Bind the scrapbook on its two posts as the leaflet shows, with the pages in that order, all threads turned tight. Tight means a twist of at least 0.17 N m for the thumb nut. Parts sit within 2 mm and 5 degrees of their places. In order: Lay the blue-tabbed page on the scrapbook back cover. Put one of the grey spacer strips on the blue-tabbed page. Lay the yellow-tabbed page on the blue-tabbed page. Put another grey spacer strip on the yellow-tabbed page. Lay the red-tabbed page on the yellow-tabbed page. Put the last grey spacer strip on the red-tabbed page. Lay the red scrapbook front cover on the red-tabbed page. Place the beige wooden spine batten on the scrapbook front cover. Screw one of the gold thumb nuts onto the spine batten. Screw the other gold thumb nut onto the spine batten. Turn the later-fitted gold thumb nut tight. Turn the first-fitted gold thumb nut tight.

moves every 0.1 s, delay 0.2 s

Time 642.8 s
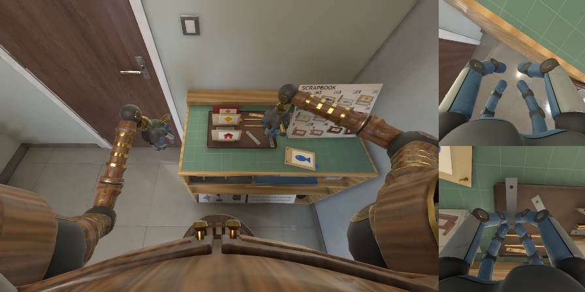C560 R575696382500600501431499572020t500480678i520502678m502519678r479498678e645610304 L426704376525596514594480473039t500530679i530500679m500471679r470500679e394662266

R534502468499514501500
R525502475499510500500
R517502482499507500500
R509501490
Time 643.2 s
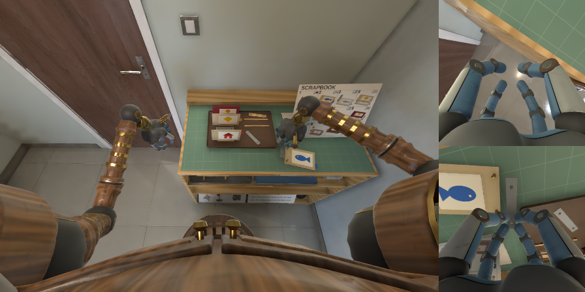C560 R590698368498600501448498585020t500480678i520502678m502519678r479498678e653612285 L426703377524596514594480473039t500530679i530500679m500471679r470500679e394662267

hold
hold
hold
R506499497499500498500
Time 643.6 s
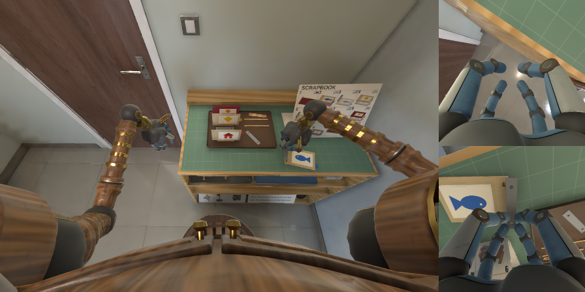C560 R592698366497600501451498587020t500480678i520502678m502519678r479498678e655612282 L426703377524596514594480473039t500530679i530500679m500471679r470500679e394662266

R512500495
R509501496
R503502498500500499500
R500503499
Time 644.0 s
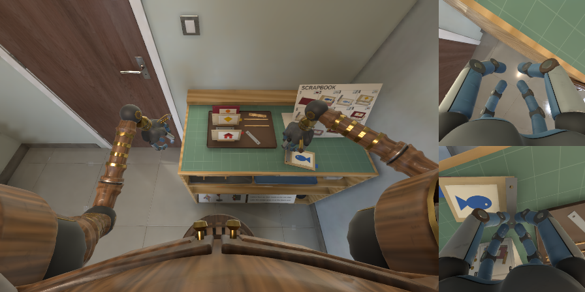C560 R596699365499600500451500587020t500480678i520502678m502519678r479498678e656611280 L426703376524596514594480473039t500530679i530500679m500471679r470500679e394662266

R499504499
R499505499
R500505499
R500504499
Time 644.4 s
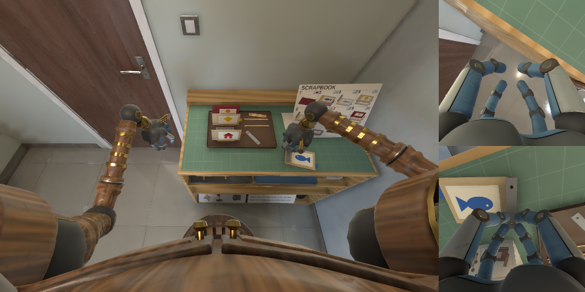C560 R596701365500600500451500587020t500480678i520502678m502519678r479498678e655612281 L426703376524596514594480473039t500530679i530500679m500471679r470500679e394662266

R499504499
R499504499
R499505499
R499505499e499500503
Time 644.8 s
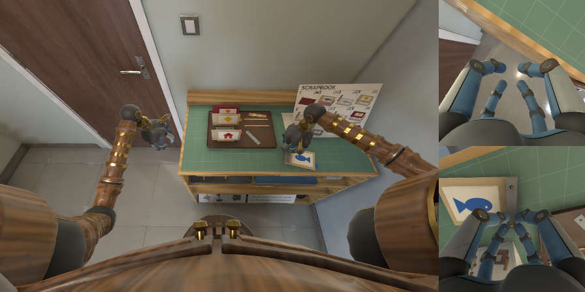C560 R596703365500600500451500587020t500480678i520502678m502519678r479498678e655613281 L426703376524596514594480473039t500530679i530500679m500471679r470500679e394662266

R499504499
hold
R499500499
hold
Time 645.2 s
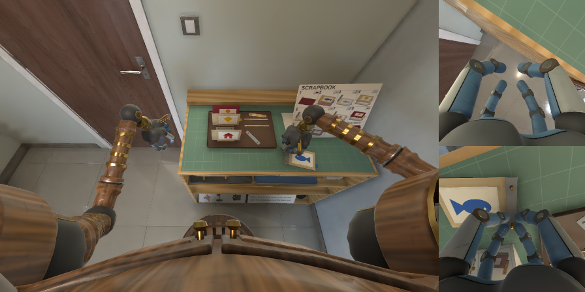C560 R596705365500600500451500587020t500480678i520502678m502519678r479498678e654613281 L426703376524596514594480473039t500530679i530500679m500471679r470500679e394662266

hold
Rt500501500i498498499m498498499r503502499
Rt500496500i503498500m498503500r498502500
Rt500491500i509498500m498509500r492502500
Rt500490501i511499501m498511501r490501501
Rr492500501
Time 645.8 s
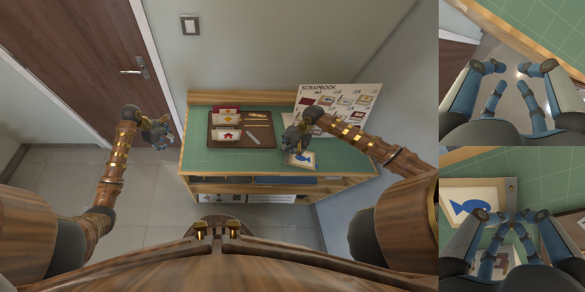C560 R596705365500600500451500587026t500476678i522500678m500522678r477500678e654613281 L426703376524596514594480473039t500530679i530500679m500471679r470500679e394662266

hold
Rt500499500r499500500
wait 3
R500495499
R500488499
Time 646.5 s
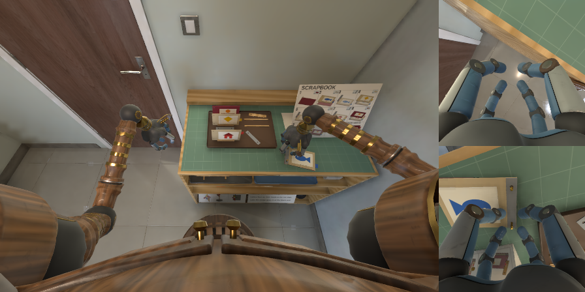C560 R596705365500600500451500587042t500470679i531500679m500531679r469500679e654613281 L426703376524596514594480473039t500530679i530500679m500471679r470500679e394662266

R499481499
R499475499
R500471499
R500471499
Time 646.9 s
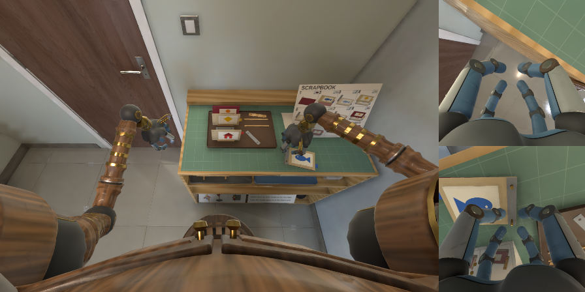C560 R596699365500600500451500587042t500470679i531500679m500531679r469500679e656610281 L426703376524596514594480473039t500530679i530500679m500471679r470500679e394662266

R499478499
R499489499
hold
hold
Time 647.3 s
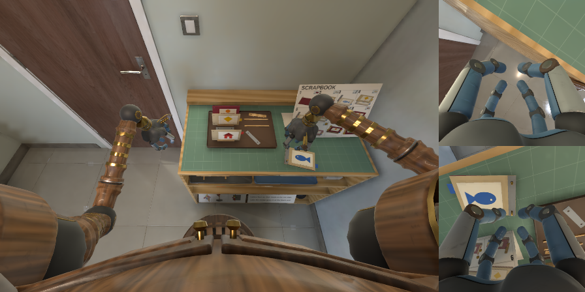C560 R596689365500600500451500587042t500470679i531500679m500531679r469500679e658607281 L426703377524596514594480473039t500530679i530500679m500471679r470500679e394662266

hold
R486495507501499505500t500501499i498500499m500498499r502500499e497500508
R472490515502498510500t500507497i490500496m500490496r510500496
R462485521502497514500t500502500i497500500m500498500r503500500
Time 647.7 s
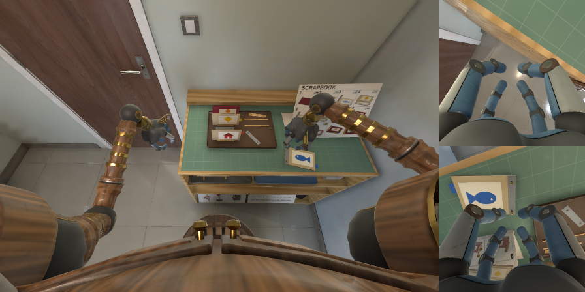C560 R595689365499600500451500587042t500470679i531500679m500531679r469500679e657607282 L426703377524596514594480473039t500530679i530500679m500471679r470500679e394662266

R457481525503496518500t500503499i495500498m500495498r506500498
R455480526503496522500t500510495i485500492m500485492r515500492
R455480526504496524500t500501500i499500500m500499500r501500500
R455480526504496525500t500504498i493500497m500494497r507500497e482524509
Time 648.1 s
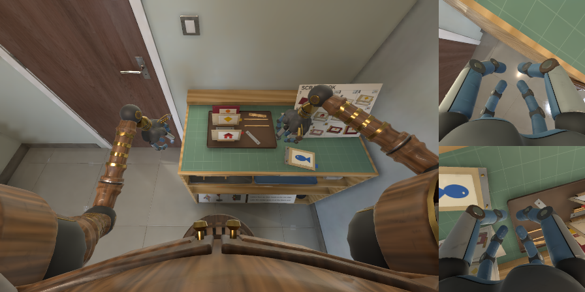C560 R578682375476597502448485584031t500474677i524500677m500524677r476500677e652613287 L426703376524596514594480474039t500530679i530500679m500471679r470500679e394662266

R455481526504496526500t500494504i510500506m500510506r490500506e479525510
R454484527505496526500r492500504e474529511
R454487527505496526500i508500504e469531514
R452490527504496526500e465530517
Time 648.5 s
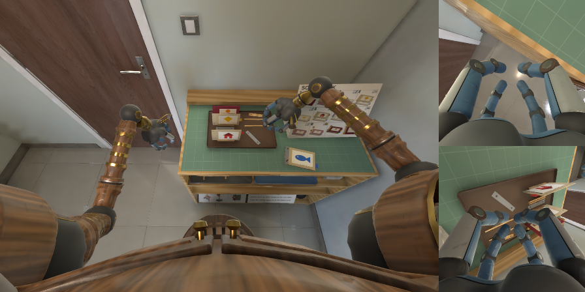C560 R557673387442581504453463580026t500476677i522500677m500522676r479500677e643623292 L426703376524596514594480474039t500530679i530500679m500471679r470500679e394662266

R451494528504496525500
R451502527505496523500
R453509526504497520500
R462516521503499516500e462517520
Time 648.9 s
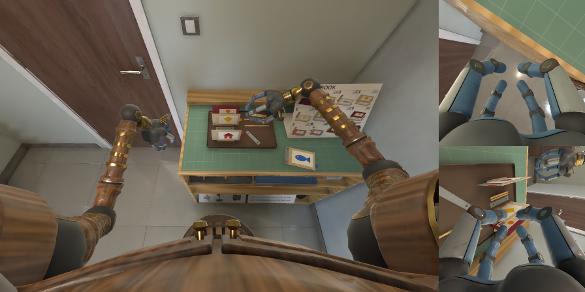C560 R535669400416554502465443574034t500473679i527500679m500527679r474500679e626635301 L426703376524596514594480474039t500530679i530500679m500471679r470500679e394662266

R473518514502500511500
R486512506502500506500
hold
hold
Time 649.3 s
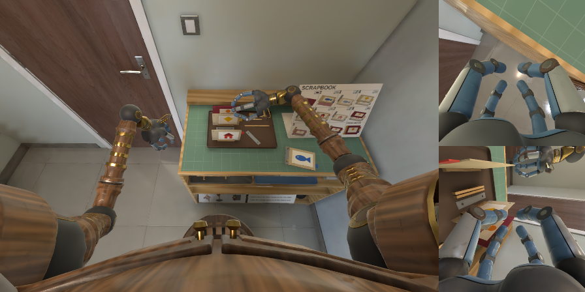C560 R520674408406535500475434571034t500473679i527500679m500527679r474500679e614640307 L426703376524596514594480474039t500530679i530500679m500471679r470500679e394662266

hold
R500511499
R500522499
R499525499
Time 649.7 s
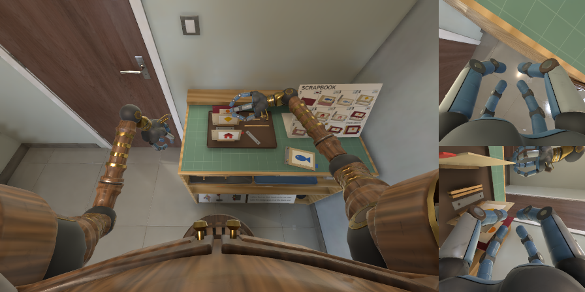C560 R520675408406535501476433571034t500473679i527500679m500527679r474500679e613641307 L426703376524596514594480473039t500530679i530500679m500471679r470500679e394662266

R500522499
R500518498
R500513498e496499504
R500506499
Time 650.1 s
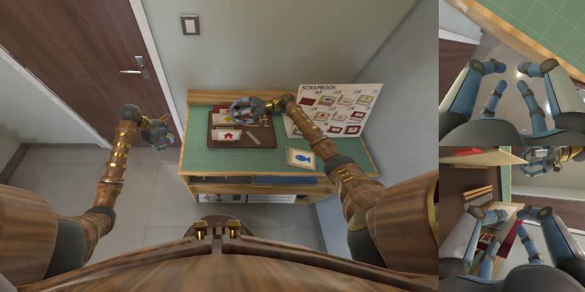C560 R520686408406534501476434571034t500473679i527500679m500527679r474500679e609644307 L426703376524596514594480474039t500530679i530500679m500471679r470500679e394662266

hold
hold
Rt500503500i497500500m500497500r503500500
Rt500505500i495500500m500495500r505500500
Rt500505500i494500500m500494500r505500500
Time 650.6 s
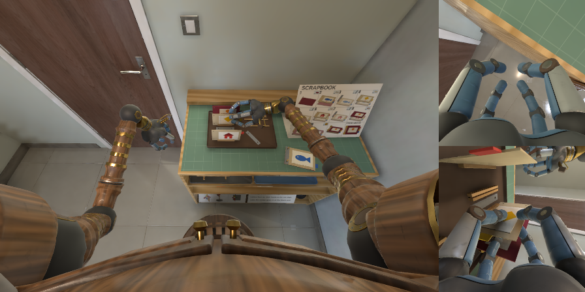C560 R520689408406535501476434571034t500473679i527500679m500527679r474500679e609643307 L426703376524596514594480473039t500530679i530500679m500471679r470500679e394662266

Rt500505500i494500500m500494500r505500500
Rt500505500i494500500m500494500r505500500
Rt500505500i494500500m500494500r506500500
Rt500505500i494500500m500494500r506500500
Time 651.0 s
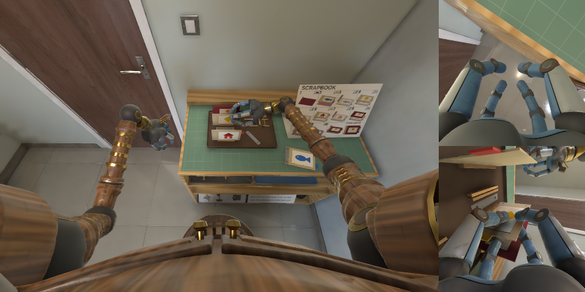C560 R520689408406535501476434571021t500480679i520500679m500520679r479500679e609643307 L426703376524596514594480473039t500530679i530500679m500471679r470500679e394662266

Rt500505499i494500499m500494499r506500499
Rt500505500i493500499m500493499r506500499
Rt500501499i497500498m500497498r503500498
Rt500509494i484500490m501484490r515500491
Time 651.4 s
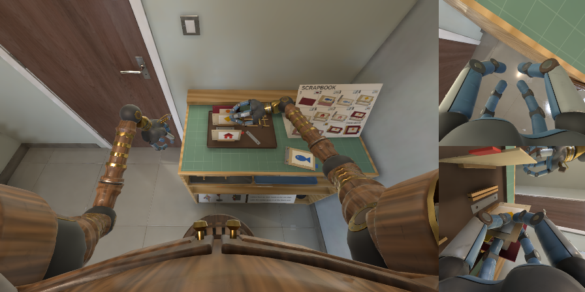C560 R520689408406535501476434571009t500486679i514500680m500514680r485500680e609643307 L426703376524596514594480473039t500530679i530500679m500471679r470500679e394662266

Rt500518487i472501480m501472480r528499481
Rt500524484i466501474m501466474r534499475
Rt500522485i467502475m501467475
Ri468502476r532498476
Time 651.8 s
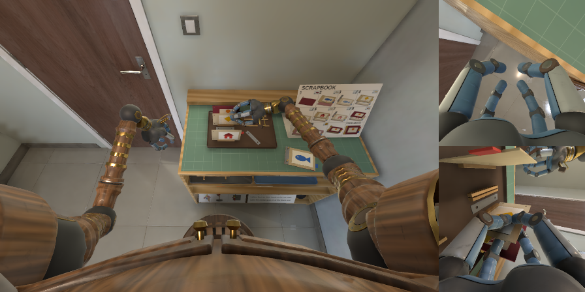C560 R520689408406535501476434571004t500488677i511499678m499511678r488501678e609643307 L426703376524596514594480473039t500530679i530500679m500471679r470500679e394662266

hold
Rm502468476
R500493499
R500487499
R501482499
R500478498
R500477499i468503477r532497477
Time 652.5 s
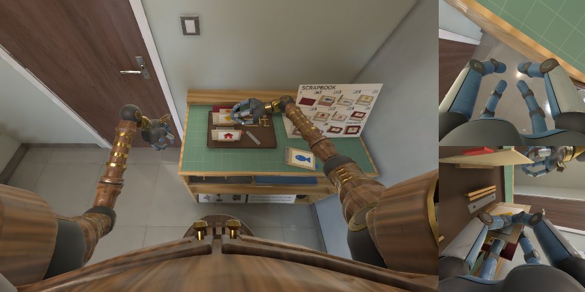C560 R520685408406535501476434571004t500488677i511499678m499511678r488501678e611643307 L426703376524596514594480473039t500530679i530500679m500471679r470500679e394662266

R500480499e506493504
R500488499
hold
R500498499
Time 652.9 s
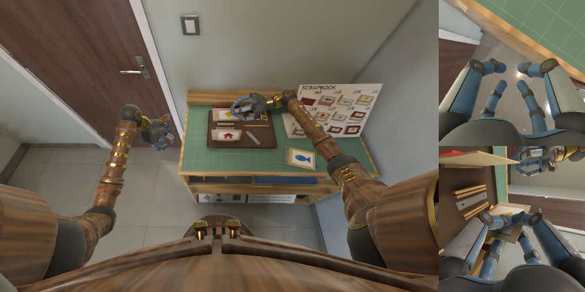C560 R520677408406535501476434571004t500488677i511499678m499511678r488501678e614641307 L426703376524596514594480473039t500530679i530500679m500471679r470500679e394662266

hold
Ri468504476r532496476
hold
R505492496498501500500
R513480492495502500500
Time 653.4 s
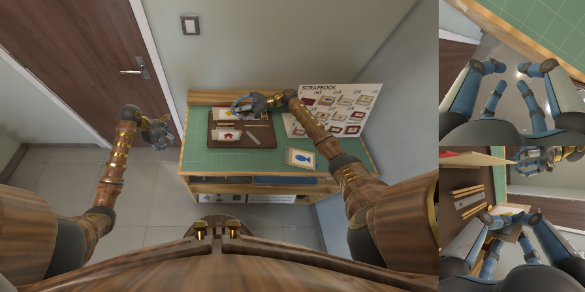C560 R520676408406535501476434571004t500488677i511499678m499511678r488501678e613641307 L426703376524596514594480473039t500530679i530500679m500471679r470500679e394662266

R524470487491503500500
R534464481486503500500e527489487
R541465476483504500500e531487483
R545470473482505500500i469505476m503468476r532495476e530489478
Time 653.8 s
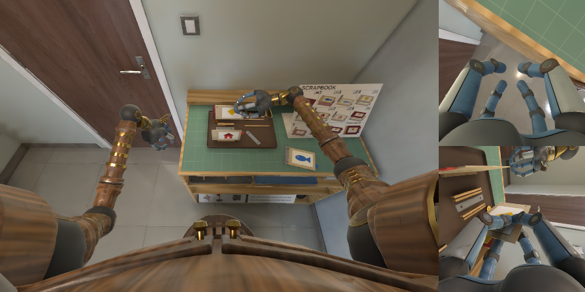C560 R527667404406535501479442578004t500488677i511499678m499511678r488501678e622639301 L426703376525596514594480473039t500530679i530500679m500471679r470500679e394662266

R548477472481505501500e527490476
R550484470479505500500e525490476
R551491470478505500500e523490475
R551497469478505500500e521491476
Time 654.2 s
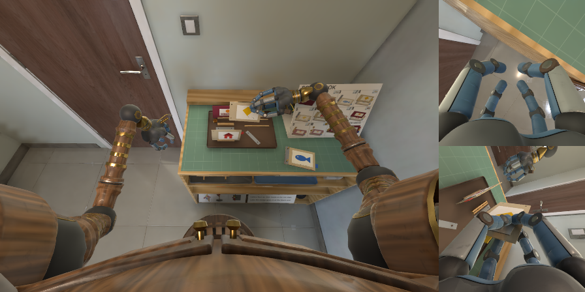C560 R547655393407536500486466593004t500488677i511499678m499511678r488501678e635635289 L426703376525596514594480473039t500530679i530500679m500471679r470500679e394662266

R551503470478505500500e519491477
R551508471477505500500e517490479
R551512472477506500500i469506476m504468476r532494476e514490481
R550516474477506500500e513490484
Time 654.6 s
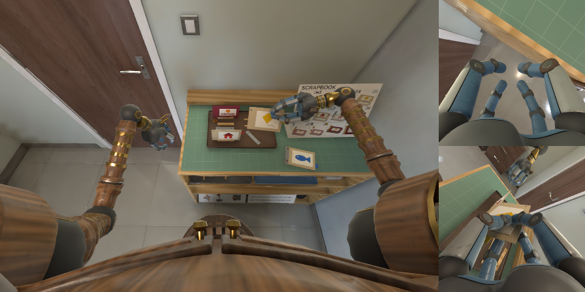C560 R570655380407536497496498600004t500488677i511499678m499511678r488501678e643631277 L426703376524596514594480473039t500530679i530500679m500471679r470500679e394662266

R550520475478506499500e512489488
R549524476478505499500e510489492
R548526478478505499500e508490497
R547530479479505499500e506491502
